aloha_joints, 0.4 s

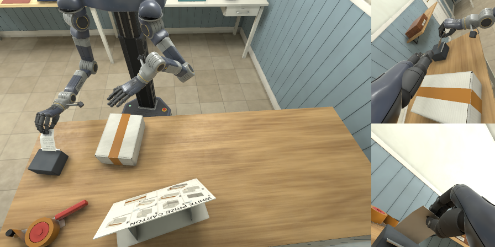R joints 33 15 -35 79 7 11 0, 660 -220 959, 91 2 -42, 42 2 91, 0, tips 15 42 123, 21 53 125, 4 52 125, -12 49 121, -27 50 109. L joints 55 53 -51 108 75 -85 -19, 474 162 1050, 14 -18 -98, -59 77 -22, 27, tips 55 -104 74, 27 -143 97, 5 -150 106, -18 -145 98, -40 -124 84. Torso joints 592. Base. Camera 1025 484 1745, -54 -4 -84, -12 99 3
[0.956, 0.923, -0.898, 1.886, 1.317, -1.478, -0.335, 0.29, 0.055, -0.104, 0.074, 0.027, -0.143, 0.097, 0.005, -0.150, 0.106, -0.018, -0.145, 0.098, -0.040, -0.124, 0.084, 0.579, 0.257, -0.618, 1.383, 0.128, 0.193, 0.007, 0.00, 0.015, 0.042, 0.123, 0.021, 0.053, 0.125, 0.004, 0.052, 0.125, -0.012, 0.049, 0.121, -0.027, 0.050, 0.109, 0.592, 0.000, 0.000, 0.000]

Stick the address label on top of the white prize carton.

[0.934, 0.923, -0.899, 1.762, 1.348, -1.461, -0.484, 0.29, 0.055, -0.104, 0.074, 0.027, -0.143, 0.098, 0.005, -0.153, 0.102, -0.018, -0.144, 0.098, -0.040, -0.124, 0.084, 0.389, 0.210, -0.453, 1.489, 0.173, 0.108, -0.137, 0.00, 0.016, 0.053, 0.120, 0.020, 0.046, 0.121, 0.004, 0.049, 0.123, -0.012, 0.049, 0.121, -0.027, 0.050, 0.109, 0.592, 0.000, 0.000, 0.000]
